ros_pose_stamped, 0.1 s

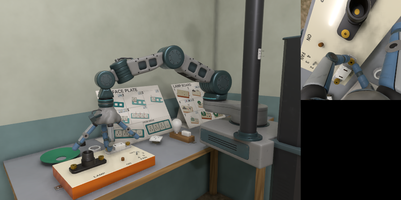R 272 550 72, 0 0 -100, 100 -1 0, 16, tips 0 -16 158, 124 0 138, 0 19 158, -124 0 138. Base. Camera -506 765 374, 88 -46 -15, -47 -88 -2
pose: {position: {x: 0.2721, y: 0.5504, z: 0.0717}, orientation: {x: -0.711, y: -0.703, z: 0.000, w: 0.000}}
gripper: {position: 0.0162}
thumb: {thumb_x: 0.0000, thumb_y: -0.0163, thumb_z: 0.1580}
index: {index_x: 0.1237, index_y: 0.0000, index_z: 0.1383}
middle: {middle_x: 0.0000, middle_y: 0.0189, middle_z: 0.1580}
ring: {ring_x: -0.1239, ring_y: 0.0000, ring_z: 0.1383}
base: {forward: 0.0000, left: 0.0000, turn_left: 0.000}

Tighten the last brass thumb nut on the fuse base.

pose: {position: {x: 0.2721, y: 0.5504, z: 0.0716}, orientation: {x: -0.711, y: -0.703, z: 0.000, w: 0.000}}
gripper: {position: 0.0004}
thumb: {thumb_x: 0.0000, thumb_y: -0.0083, thumb_z: 0.1530}
index: {index_x: 0.1217, index_y: 0.0000, index_z: 0.1403}
middle: {middle_x: 0.0000, middle_y: 0.0039, middle_z: 0.1511}
ring: {ring_x: -0.1229, ring_y: 0.0000, ring_z: 0.1393}
